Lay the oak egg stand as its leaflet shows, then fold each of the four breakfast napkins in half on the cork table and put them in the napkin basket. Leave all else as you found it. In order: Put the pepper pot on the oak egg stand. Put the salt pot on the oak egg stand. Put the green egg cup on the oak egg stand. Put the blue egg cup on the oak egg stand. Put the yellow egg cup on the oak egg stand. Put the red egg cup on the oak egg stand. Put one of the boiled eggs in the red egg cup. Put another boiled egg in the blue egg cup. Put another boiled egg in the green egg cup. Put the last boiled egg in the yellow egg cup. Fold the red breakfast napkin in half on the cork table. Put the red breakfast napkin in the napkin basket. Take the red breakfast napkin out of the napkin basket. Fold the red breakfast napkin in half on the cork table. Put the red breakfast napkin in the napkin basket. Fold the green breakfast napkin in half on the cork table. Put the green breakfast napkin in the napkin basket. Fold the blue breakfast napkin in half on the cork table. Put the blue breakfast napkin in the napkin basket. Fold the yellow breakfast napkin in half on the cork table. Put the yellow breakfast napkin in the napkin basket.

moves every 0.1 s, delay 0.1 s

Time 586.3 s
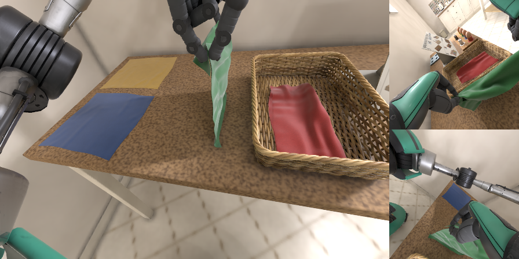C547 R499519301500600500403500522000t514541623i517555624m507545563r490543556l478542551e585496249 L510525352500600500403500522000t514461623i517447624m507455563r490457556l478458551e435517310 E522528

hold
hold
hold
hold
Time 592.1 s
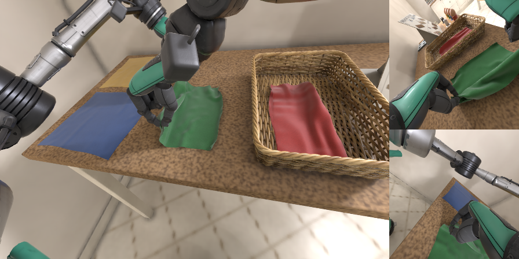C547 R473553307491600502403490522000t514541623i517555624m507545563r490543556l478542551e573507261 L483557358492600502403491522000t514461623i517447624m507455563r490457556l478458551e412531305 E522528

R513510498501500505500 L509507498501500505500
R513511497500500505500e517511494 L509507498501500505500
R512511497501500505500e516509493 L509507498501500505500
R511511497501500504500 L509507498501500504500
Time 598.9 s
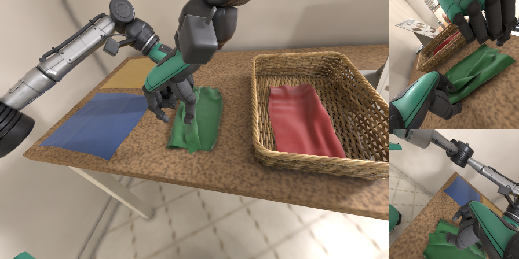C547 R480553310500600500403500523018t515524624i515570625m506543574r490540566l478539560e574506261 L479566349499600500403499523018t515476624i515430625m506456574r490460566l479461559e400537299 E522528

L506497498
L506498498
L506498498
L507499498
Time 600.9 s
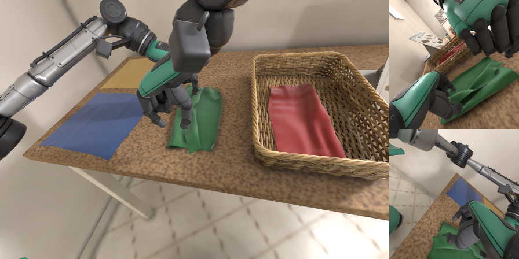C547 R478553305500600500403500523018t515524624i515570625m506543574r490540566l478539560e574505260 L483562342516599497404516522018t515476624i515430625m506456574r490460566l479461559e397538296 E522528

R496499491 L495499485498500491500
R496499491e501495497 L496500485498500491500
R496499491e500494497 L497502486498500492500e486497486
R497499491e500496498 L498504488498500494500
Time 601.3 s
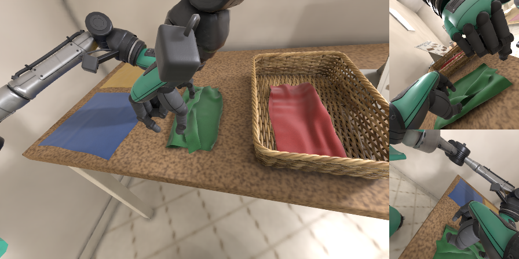C547 R476552301500600500403500523018t515524624i515570625m506543574r490540566l478539560e574502259 L482561335529596494407530522018t515476624i515430625m506456574r490460566l479461559e389538289 E522528

R497498492e499495498 L500506492499500496500
R497500493 L501510494
R498499496 L502507497
R499499497 L501506498
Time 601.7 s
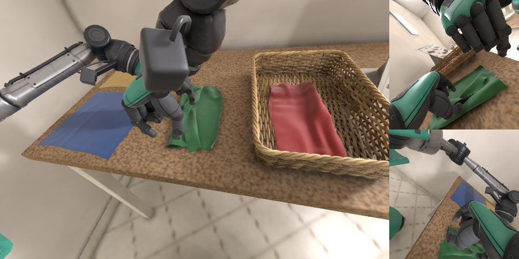C547 R475551298500600500403500523018t515524624i515570625m506543574r490540566l478539560e574500258 L482564332533594493408534521018t515476624i515430625m506456574r490460566l479461559e386538285 E522528

R499499498 L501503499
hold
R500500499
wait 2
L500501500
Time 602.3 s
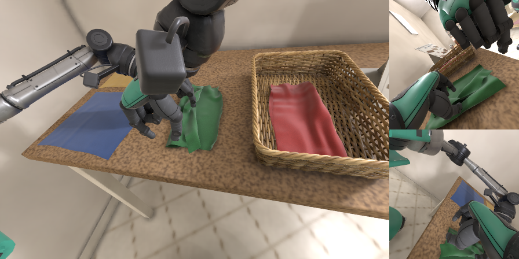C547 R475551298500600500403500523018t515524624i515570625m506543574r490540566l478539560e574500258 L482565332533594492408534521018t515476624i515430625m506456574r490460566l479461559e386538285 E522528

L501502499
L502503499
L503503498
L505502498
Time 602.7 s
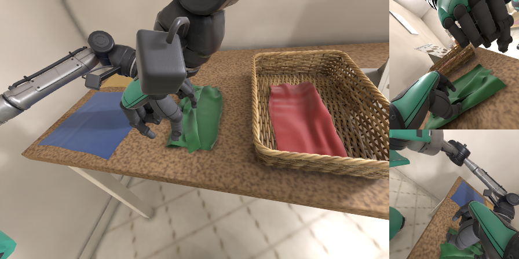C547 R475551298500600500403500523018t515524624i515570625m506543574r490540566l478539560e574500258 L483566332533594493408534521018t515476624i515430625m506456574r490460566l479461559e386538285 E522528

L507501498
L508501498
L508500498
L508500498
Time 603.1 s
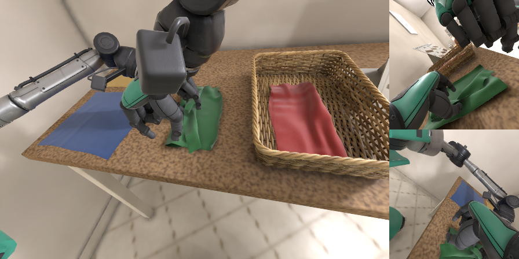C547 R475551298500600500403500523018t515524624i515570625m506543574r490540566l478539560e574500258 L486567331533594492408534521018t515476624i515430625m506456574r490460566l479461559e387539286 E522528

L507500498
L507500498
L508499498
L508499498
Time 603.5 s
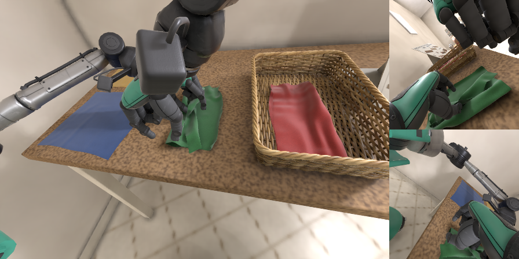C547 R475551298500600500403500523018t515524624i515570625m506543574r490540566l478539560e574500258 L489567330533594492408534521018t515476624i515430625m506456574r490460566l479461559e388540288 E522528

L508499498
L508499498
L507500498
L506500498
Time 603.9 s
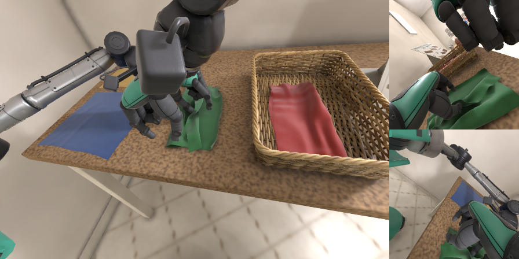C547 R475551298500600500403500523018t515524624i515570625m506543574r490540566l478539560e574500258 L492567329533594492408534521018t515476624i515430625m506456574r490460566l479461559e390540289 E522528

L506499498
L505499499
hold
L501500500
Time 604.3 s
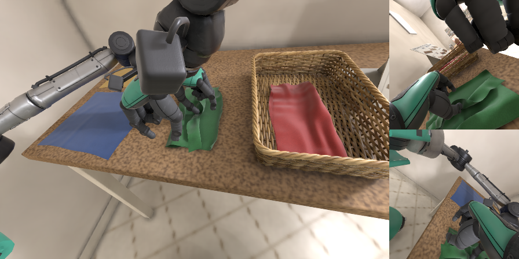C547 R475551298500600500403500523018t515524624i515570625m506543574r490540566l478539560e574500258 L495567329533594492408534521018t515476624i515430625m506456574r490460566l479461559e391541290 E522528

hold
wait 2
L501500499501500506500t500495500i500505500
L501501499503500513500
L502501499503500515500t500495500i500505500e512491511
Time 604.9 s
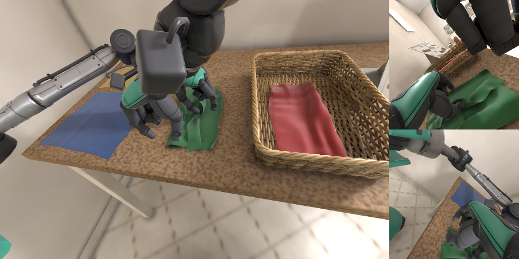C547 R475551298500600500403500523018t515524624i515570625m506543574r490540566l478539560e574500258 L495567329528596494407528521015t515474624i515432625m506456574r490460566l479461559e392541291 E522528

L502501500503500515500t500496500i500505500
L501501500503500515500t500496500i500505500
L500502499503500514500t500496500i501505500
L499500500502500509500t500496500i501505500
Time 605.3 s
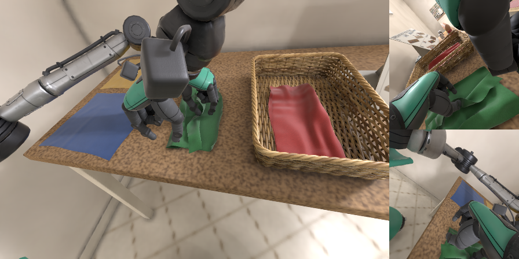C547 R475552298500600500403500523018t515524624i515570625m506543574r490540566l478539560e574501258 L495569329508600498403508522008t515469624i515437625m506456574r490460566l479461559e398539297 E522528

L498499500t500496500i501505500
L498499501t500496500i500505500
L497499501t500496500i500505500
L497499500t500496500i500505500
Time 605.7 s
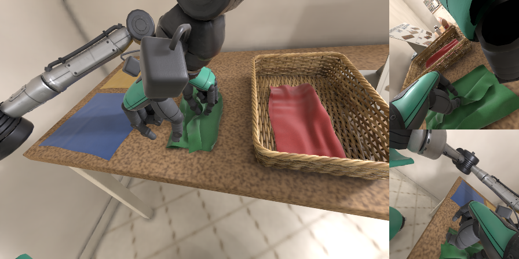C547 R475552298500600500403500523018t515524624i515570625m506543574r490540566l478539560e574501258 L494569330500600500403500522000t515464624i516444626m506456574r490460566l479461559e399538298 E522528

L497500500t500496500i501505500
L498500500t500495500i501505499
L498499500t500495500i501506499
L498499500t500493499i501506498
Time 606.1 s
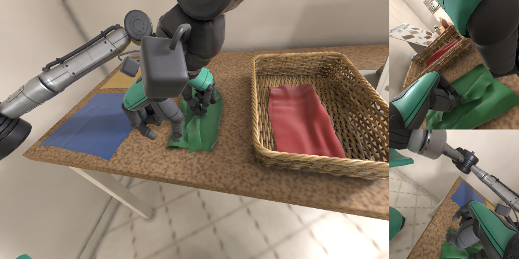C547 R475552298500600500403500523018t515524624i515570625m506543574r490540566l478539560e574501258 L493569330500600500403500522000t515461625i517447626m506456574r490460566l479461559e399538297 E522528

Lt500493499
Lt500494498
Lt500488496i501509497m500500498r500500499l500500499
Lt501483494i502515494m500500497r500500497l501500497
Lt501481494m500500497
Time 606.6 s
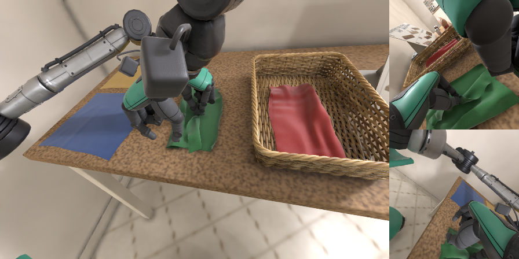C547 R475552298500600500403500523018t515524624i515570625m506543574r490540566l478539560e574501258 L492569330500600500403500522000t515462626i517449625m506456573r490460565l479461559e398538297 E522528

Li503515494m500500497r500500497
R501500499 L502498500m500500497r500500497l501500498
R503500498 L503497499m500500497l500500498
R504500498 L504496498m500500497r500500497l500500498
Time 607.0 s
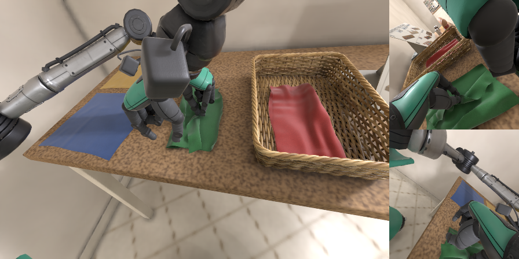C547 R475552298500600500403500523018t515524624i515570625m506543574r490540566l478539560e574501258 L493569330500600500403500522000t518460626i521448626m506456569r490460561l479461556e399538297 E522528

R505500498 L505495498m500500497r500500497l500500498
R506500497 L506494498m500500497l500499498
R507501497 L507494498m500500497r500499498l500499498
R507501496 L507496498m500500497
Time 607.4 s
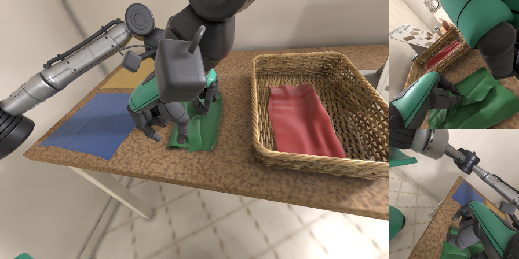C547 R478553297500600500403500523018t515524624i515570625m506543574r490540566l478539560e576501257 L495567329500600500403500522000t518460626i522448626m506456565r491460558l479460553e400537298 E522528

R507500497 L508497498m500499498r499499498l500499499
R507500497 L509499498r499499499l500499499
R507501496 L509500498
R507501497 L508501498r500498499l500499499
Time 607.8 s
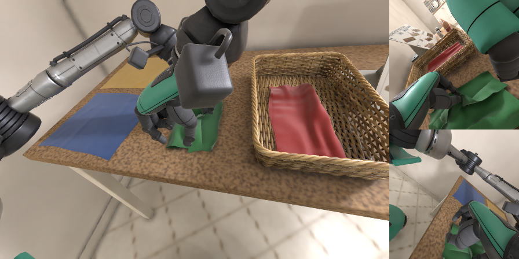C547 R481553295500600500403500522018t515524624i515570625m506543574r490540566l478539560e579501255 L498566328500600500403500522000t518460626i522448626m506455563r490459557l478459552e402537300 E522528

R507500497 L508501498
R506500497 L507501498
R504500498 L506500498
R503500498 L504500498
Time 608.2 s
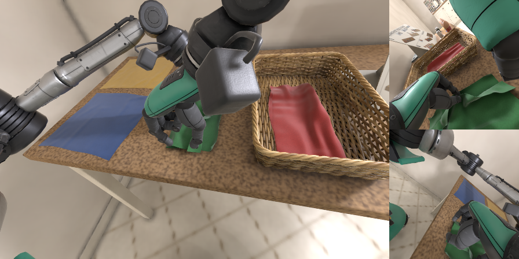C547 R483553294500600500403500523018t515524624i515570625m506543574r490540566l478539560e582502254 L501566328500600500403500522000t518460626i522448626m506455563r490457556l478458551e405538301 E522528

R502500498 L503500499
R501500499
hold
hold
R500501501
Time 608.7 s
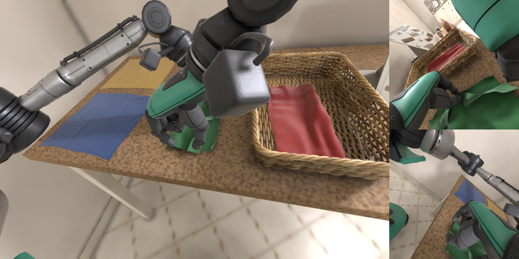C547 R484554294500600500403500523018t515524624i515570625m506543574r490540566l478539560e583502253 L503567327500600500403500522000t518460626i522448626m506455563r490457556l478458551e406538302 E522528

R500503501
R501505502500500499500
R501507503
R501508504500500499500
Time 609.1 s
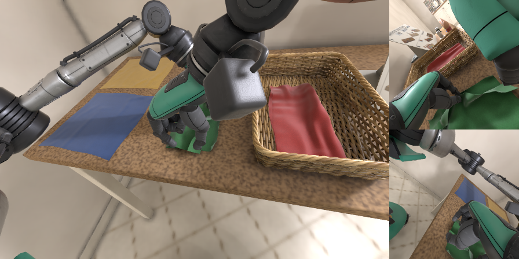C547 R484555294501600500403501523018t515524624i515570625m506543574r490540566l478539560e583503254 L503567327500600500403500522000t518460626i522448626m506455563r490457556l478458551e406538302 E522528

R501509504500500498500
R501509505
R501509506499500498500e495500503
R502508507499500497500 Le499497500
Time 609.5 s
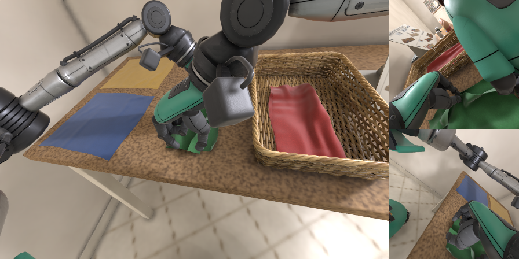C547 R485559297503600499403503523018t515524624i515570625m506543574r490540566l478539560e582504255 L503567327500600500403500522000t518460626i522448626m506455563r490457556l478458551e406538302 E522528

R502507508500500496500
R501505508500500496500
R501506508499500496500
R502507508499500496500
